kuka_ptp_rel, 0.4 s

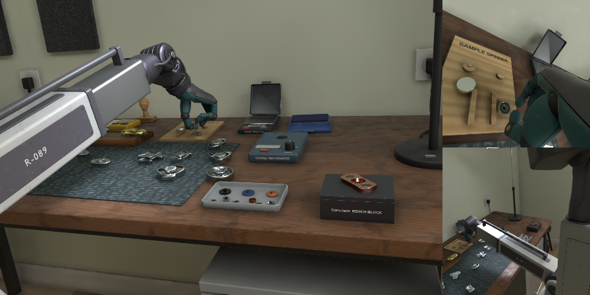R joints -2 101 150 -13 -67 22, 776 6 26, -1 0 -100, 95 -32 -1, 0, tips 18 37 104, 19 59 104, 7 36 87, -9 31 78, -18 32 70. Torso joints 354. Base. Camera -171 -635 348, 81 50 -31, 49 -86 -10

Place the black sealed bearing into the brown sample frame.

PTP_REL {A1 2.06, A2 -0.07, A3 1.2, A4 10.09, A5 2.47, A6 -16.53}
GRIP(14.4)
SET_thumb({thumb_x -1.1, thumb_y -8.1, thumb_z 0.2})
SET_index({index_x -0.6, index_y 8.7, index_z 0.0})
